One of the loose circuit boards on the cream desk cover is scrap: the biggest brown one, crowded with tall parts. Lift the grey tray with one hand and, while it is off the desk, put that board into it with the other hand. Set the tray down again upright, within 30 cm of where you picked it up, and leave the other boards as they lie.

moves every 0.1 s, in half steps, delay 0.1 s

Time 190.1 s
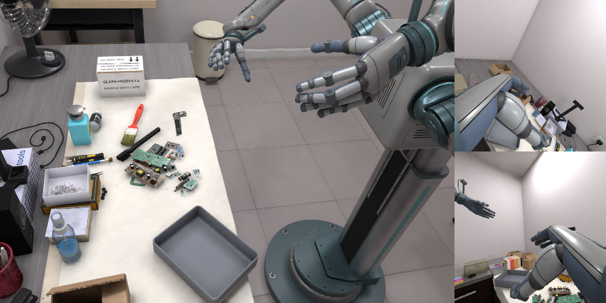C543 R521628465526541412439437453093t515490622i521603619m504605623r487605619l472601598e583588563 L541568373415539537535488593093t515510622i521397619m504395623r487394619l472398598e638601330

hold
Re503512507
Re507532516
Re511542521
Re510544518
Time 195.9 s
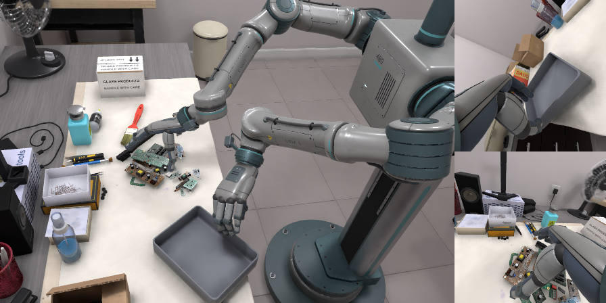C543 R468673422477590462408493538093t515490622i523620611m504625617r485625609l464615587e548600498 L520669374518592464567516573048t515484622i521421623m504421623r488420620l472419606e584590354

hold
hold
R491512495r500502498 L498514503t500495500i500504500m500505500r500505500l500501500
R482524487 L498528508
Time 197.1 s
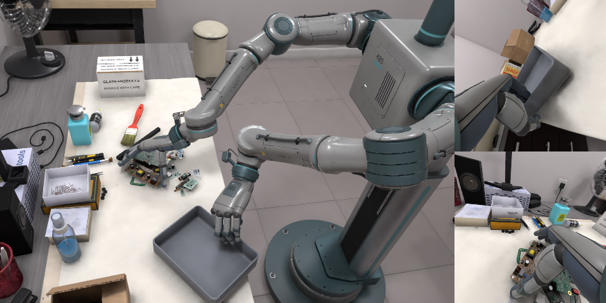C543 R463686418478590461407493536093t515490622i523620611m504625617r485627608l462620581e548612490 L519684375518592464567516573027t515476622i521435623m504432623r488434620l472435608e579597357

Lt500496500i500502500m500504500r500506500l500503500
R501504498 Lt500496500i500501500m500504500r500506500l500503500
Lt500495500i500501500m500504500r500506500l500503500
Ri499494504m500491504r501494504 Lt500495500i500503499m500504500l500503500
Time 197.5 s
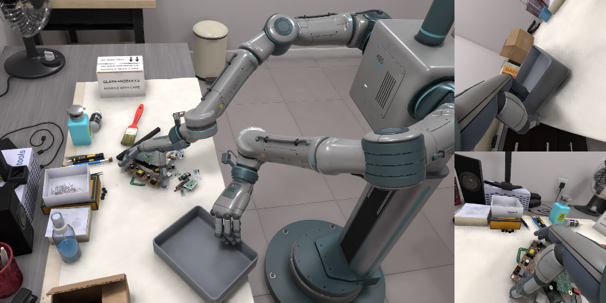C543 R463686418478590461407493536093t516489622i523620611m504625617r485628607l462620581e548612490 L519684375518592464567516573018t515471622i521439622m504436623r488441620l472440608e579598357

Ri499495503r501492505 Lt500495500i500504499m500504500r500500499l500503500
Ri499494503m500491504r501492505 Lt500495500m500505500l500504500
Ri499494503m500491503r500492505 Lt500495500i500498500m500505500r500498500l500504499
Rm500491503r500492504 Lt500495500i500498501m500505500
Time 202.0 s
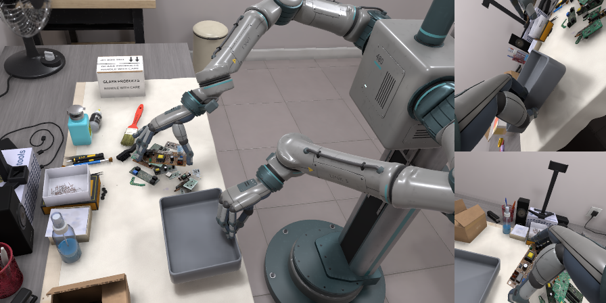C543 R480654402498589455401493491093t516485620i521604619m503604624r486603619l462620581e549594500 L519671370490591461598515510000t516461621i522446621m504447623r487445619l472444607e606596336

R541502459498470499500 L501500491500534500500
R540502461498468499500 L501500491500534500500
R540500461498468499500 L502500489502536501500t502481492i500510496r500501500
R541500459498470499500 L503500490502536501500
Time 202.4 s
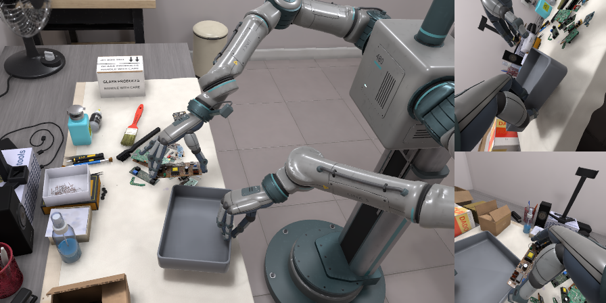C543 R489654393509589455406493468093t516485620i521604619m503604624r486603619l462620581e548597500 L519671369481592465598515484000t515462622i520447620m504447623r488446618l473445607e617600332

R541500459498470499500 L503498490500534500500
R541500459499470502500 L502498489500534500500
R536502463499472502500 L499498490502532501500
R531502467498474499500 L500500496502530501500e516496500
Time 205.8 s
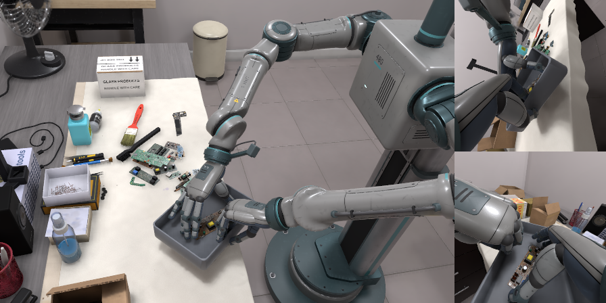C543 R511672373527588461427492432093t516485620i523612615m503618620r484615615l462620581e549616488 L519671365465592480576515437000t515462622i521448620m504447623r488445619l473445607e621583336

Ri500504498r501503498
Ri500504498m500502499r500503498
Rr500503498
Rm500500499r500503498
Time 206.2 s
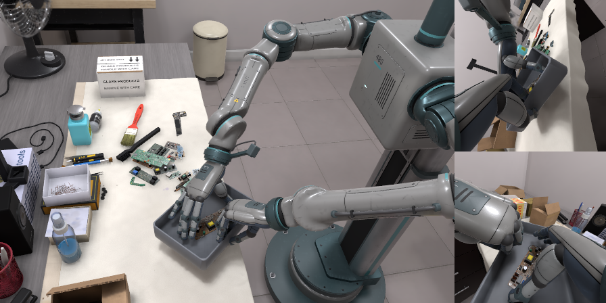C543 R511672373527588461427492432093t516485620i523618612m504625617r485622611l462620581e549616488 L519671365465592480576515437000t515462622i521447620m504447623r488445619l473445607e621583336

Rr500503498
Rr500503498
R500498500r500503498
R501482503r500503498
R501462505
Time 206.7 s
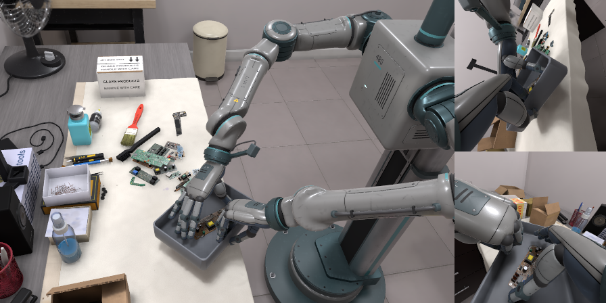C543 R511671373527588461427492432093t516485620i523620611m504625616r485627608l462620581e549616488 L519671365465592480576515437000t515462622i521448620m504447623r488445619l473445607e621583336

R499440509
R496424511
R486418524500506500500
R476426544500514500500 L502500501t503481491i500508497
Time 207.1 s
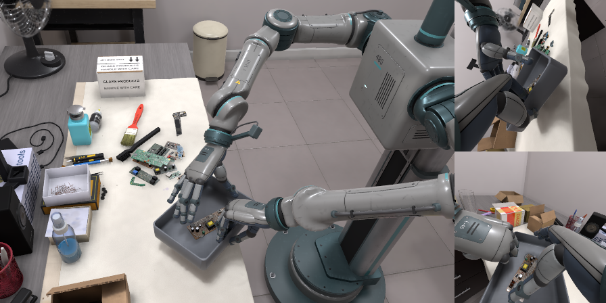C543 R510657376527588461427492432093t516485620i523620611m504625616r485628607l462620581e548609491 L519671365465592480576515437000t515462622i521448620m504447623r488445619l473445607e621583336

R465450566500524500500 L501502505500494500500
R458470582500532500500 L500500507500486500500
R455482587500534500500 L500498504500478500500
R453484586500534500500 L499500506500470500500e504540489
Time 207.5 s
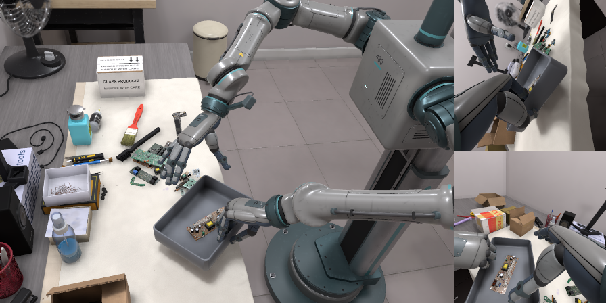C543 R502648391518588456415492448093t516485620i523620611m504625616r485628607l462620581e548599503 L519671366467592478580515442000t516462622i522447620m504447623r488445619l473445607e624590333

R457486579501530498500 L499500509499466502500
R464488567501526498500 L498498511501464503500
R476492548500520500500 L499498509501464503500
R483494532500512500500 L499500509499464502500
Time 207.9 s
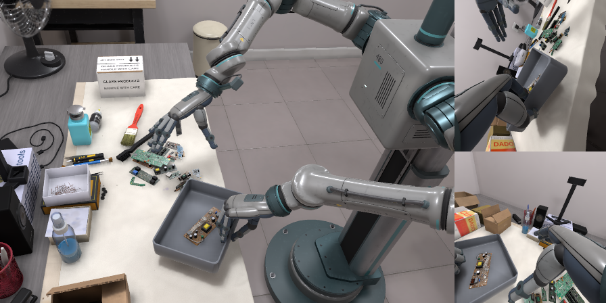C543 R493645406509588453406492468093t516485620i523620611m504625616r485628607l462620581e550592514 L519671367474592470592515465000t516462622i522447620m504447623r488445619l473445607e624596331

R491498515500506500500 L498500511500464500500
L497500510500464500500
L498500511499464502500
L498500511499464502500
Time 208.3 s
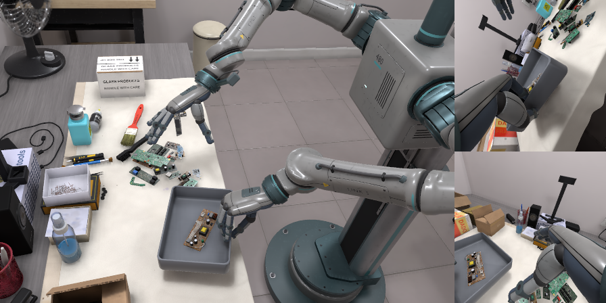C543 R491644409507588453404492472093t516485620i523620611m504625616r485628607l462620581e550591517 L519672369483592464598515491000t516462622i522447620m504447623r488445619l473445607e614592334

L498500511500464500500
L498500511500462500500
L499500509499462502500
L498500508499464502500
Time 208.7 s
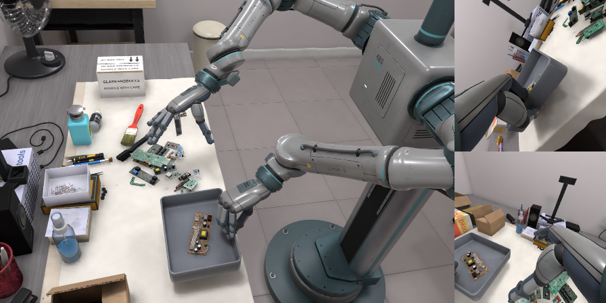C543 R491644409507588453404492472093t516485620i523620611m504625616r485628607l462620581e550591517 L519672371493592461597515520000t516462622i522447620m504447623r488445619l473445607e602587341

L498500508500464500500e453494535
L499500509500464500500e456496534
L499500509500464500500e457496537
L498500508499464502500e458498538
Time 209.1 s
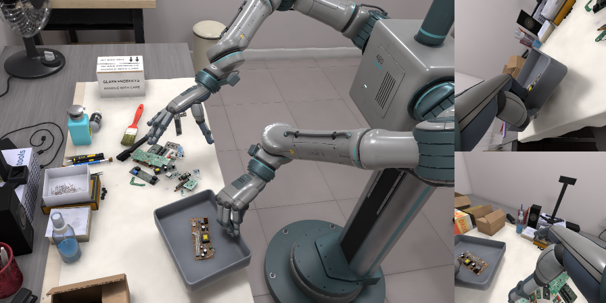C543 R491644409507588453404492472093t516485620i523620611m504625616r485628607l462620581e550591517 L519672373504592461588515545000t516462622i522447620m504447623r488445619l473445607e592585349

R502500501 L498500508499464502500e461500537
L498502508500464500500e464504537
L500514507500470500500e466512533
L499528506499476502500e468522525
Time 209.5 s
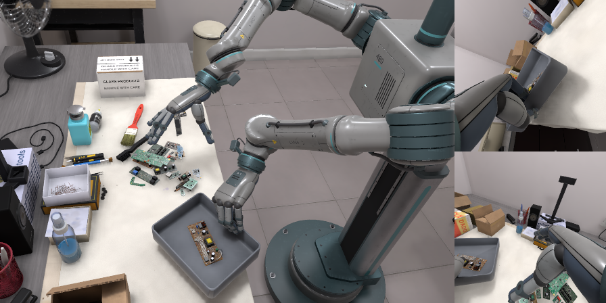C543 R491644409507588453404492472093t516485620i523620611m504625616r485628607l462620581e550591517 L519673375515592463572515567000t516462622i522447620m504447623r488445619l473445607e584585357

L499542502497486501500
L500546500
R500500500 L502538501
L500524500
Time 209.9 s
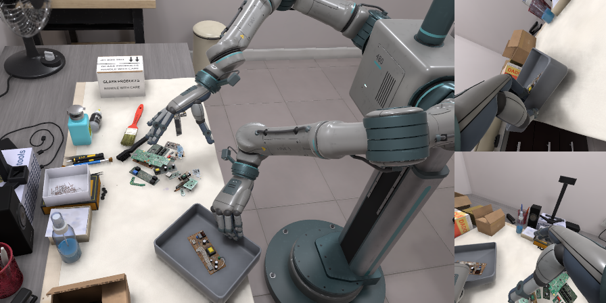C543 R491644409507588453404492472093t516485620i523620611m504625616r485628607l462620581e550591517 L519682375518591464566516573000t516462622i522447620m504447623r488445619l473445607e578590361

L500510500
hold
Lt502482492l501501500
hold
L501502498t501486495i499506498m500506497
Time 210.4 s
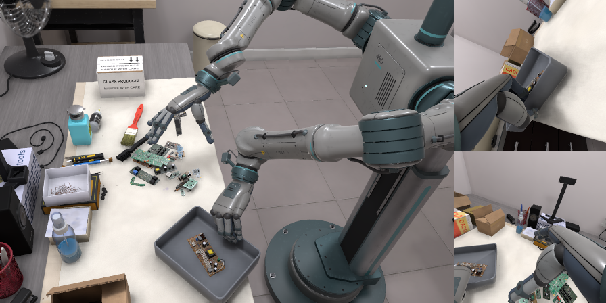C543 R491644409507588453404492472093t516485620i523620611m504625616r485628607l462620581e550591517 L519684375518592464566516573000t516462622i522447620m504447623r488446619l474445607e577592361

Lt500495498i499502499m500502499
Lt500501500i500499500m500499500r500499500l500499500
Lt500503500i500497501m500497500r500496500l499496501
Lt500505500i500495501m500495500r500494500l500496501
Lt500517500i500485502m500483500r500487500l500488501
Li500482502m500486500r500489500l500487500
Lt500510500i500486501m500486500r500489500
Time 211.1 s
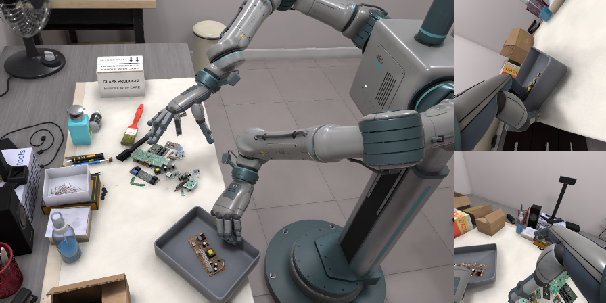C543 R491644409507588453404492472093t516485620i523620611m504625616r485628607l462620581e550591517 L519685375518592464566516573013t515469622i522441622m504440623r488439619l473440608e577592361

Lr500493500l500491500
Lt500499500l499494500
hold
Li499500500
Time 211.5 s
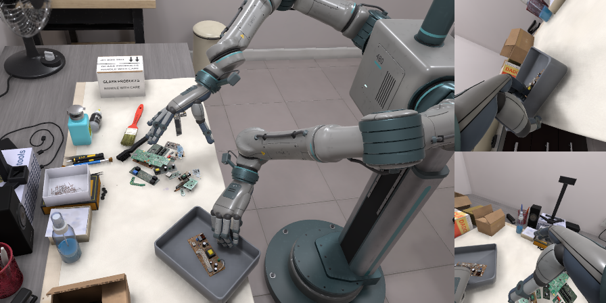C543 R491644409507588453404492472093t516485620i523620611m504625616r485628607l462620581e550591517 L519685375518592464566516573037t515479622i522427623m504427623r488428619l473427608e577592361

L499498502m500500499l500499500
L499486502
L500470500
L500454500
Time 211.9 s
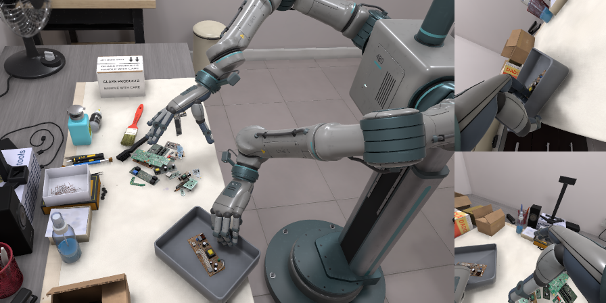C543 R491644409507588453404492472093t516485620i523620611m504625616r485628607l462620581e550591517 L519682375518592464566516573036t516478622i521427623m504427623r488427619l472425608e578591361

L502440501
L512430514501500498500
L525430529
L531440537
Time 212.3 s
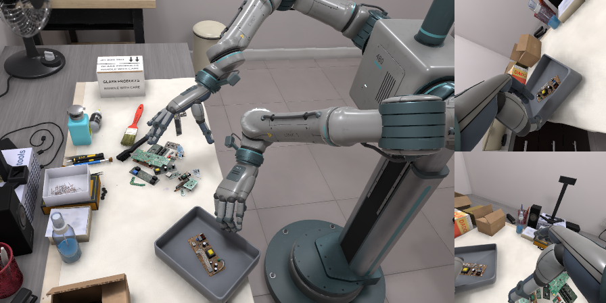C543 R491644409507588453404492472093t516485620i523620611m504625616r485628607l462620581e550591517 L521669377518592464567516573036t516478622i521427623m504427623r488427619l472425608e582583360

L533454538e513472505
L527470533
L518482520
L508490510
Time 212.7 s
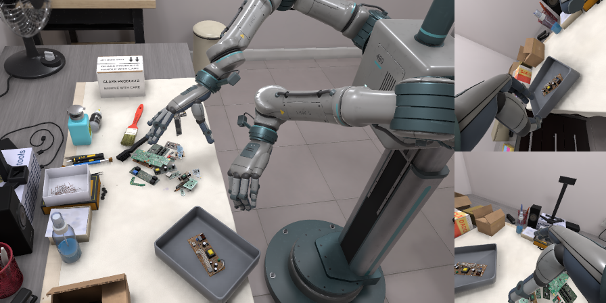C543 R491644409507588453404492472093t516485620i523620611m504625616r485628607l462620581e550591517 L528660384518592464567516573036t516478622i521427623m504427623r488427619l472425608e585576361

hold
L500500500
hold
hold
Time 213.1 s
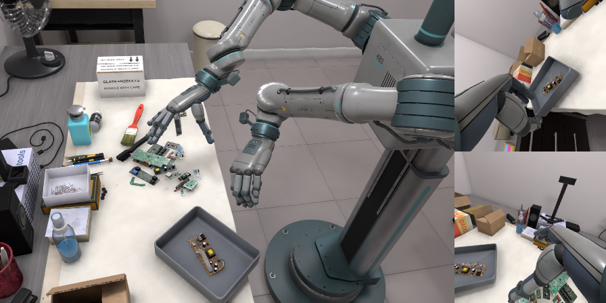C543 R491644409507588453404492472093t516485620i523620611m504625616r485628607l462620581e550591517 L529659385518591464567516573036t516478622i521427623m504427623r488427619l472425608e585575362

hold
hold
hold
hold
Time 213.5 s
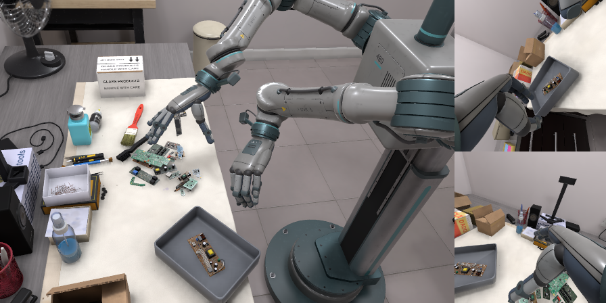C543 R491644409507588453404492472093t516485620i523620611m504625616r485628607l462620581e550591517 L529659385518591464567515573036t516478622i521427623m504427623r488427619l472425608e585575362

hold
hold
hold
hold
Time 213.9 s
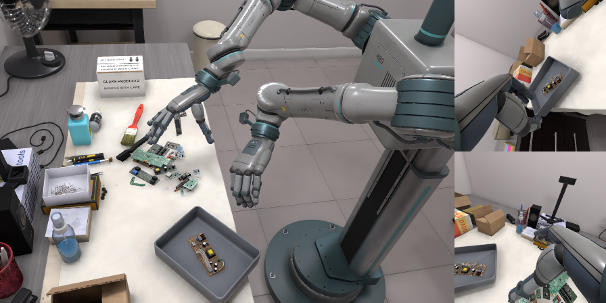C543 R491644409507588453404492472093t516485620i523620611m504625616r485628607l462620581e550591517 L529659385518591464567515573036t516478622i521427623m504427623r488427619l472425608e585575362

done
